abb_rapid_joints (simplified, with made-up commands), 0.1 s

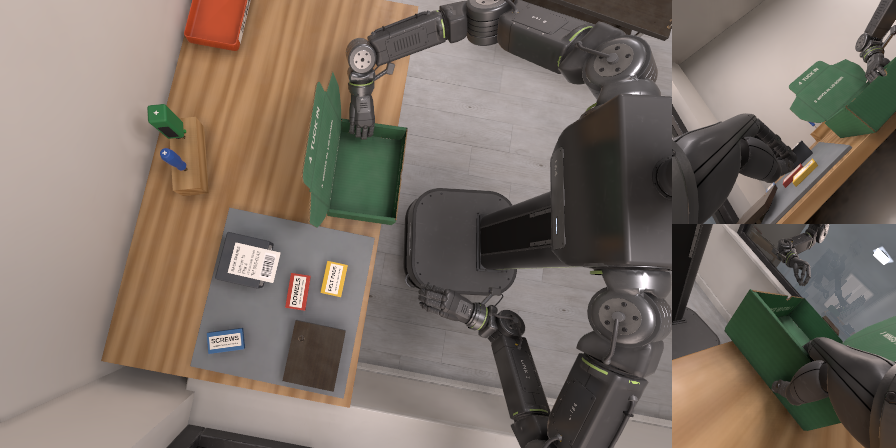R joints 44 46 -56 73 108 -75 -91, 487 -228 845, -2 14 -99, -16 98 14, 3, tips 15 37 103, 18 54 105, 3 51 104, -10 48 101, -23 48 91. L joints 38 73 -117 130 -87 -72 124, 327 194 906, 75 -25 -62, -57 25 -79, 0, tips 11 -36 103, 19 -41 105, 3 -42 105, -11 -42 102, -23 -44 92. Torso joints 770. Base. Camera 564 171 1865, -1 -13 -99, -100 -6 2
T_ROB_R: MoveAbsJ [43.7,46.4,-55.7,72.6,107.9,-74.8,-90.7], v10, fine, tool0;
T_ROB_R: g_MoveTo 2.8;
T_ROB_R: Set_thumb [14.8,37.0,103.3];
T_ROB_R: Set_index [18.5,53.8,105.4];
T_ROB_R: Set_middle [3.3,51.1,104.2];
T_ROB_R: Set_ring [-10.0,48.3,101.5];
T_ROB_R: Set_little [-22.6,48.0,90.9];
T_ROB_L: MoveAbsJ [38.5,72.7,-116.9,130.0,-86.6,-71.9,124.3], v10, fine, tool0;
T_ROB_L: g_MoveTo 0.0;
T_ROB_L: Set_thumb [10.7,-35.8,103.3];
T_ROB_L: Set_index [18.8,-40.7,105.1];
T_ROB_L: Set_middle [2.8,-42.0,105.1];
T_ROB_L: Set_ring [-10.6,-42.4,101.9];
T_ROB_L: Set_little [-23.3,-43.8,91.9];
Set_torso [770.1];
Set_base [0.0,0.0,0.0];

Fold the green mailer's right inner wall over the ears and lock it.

T_ROB_R: MoveAbsJ [43.6,46.4,-55.7,72.5,108.1,-74.8,-91.0], v10, fine, tool0;
T_ROB_R: g_MoveTo 0.0;
T_ROB_R: Set_thumb [17.9,69.1,82.3];
T_ROB_R: Set_index [16.5,29.9,94.4];
T_ROB_R: Set_middle [3.6,42.3,100.2];
T_ROB_R: Set_ring [-9.6,43.8,99.6];
T_ROB_R: Set_little [-22.7,48.1,90.9];
T_ROB_L: MoveAbsJ [27.0,72.8,-108.7,127.0,-88.0,-81.3,127.2], v500, fine, tool0;
T_ROB_L: Set_thumb [12.5,-38.6,103.2];
T_ROB_L: Set_index [18.8,-40.9,105.1];
T_ROB_L: Set_middle [3.0,-40.4,104.3];
T_ROB_L: Set_little [-23.5,-44.2,91.9];
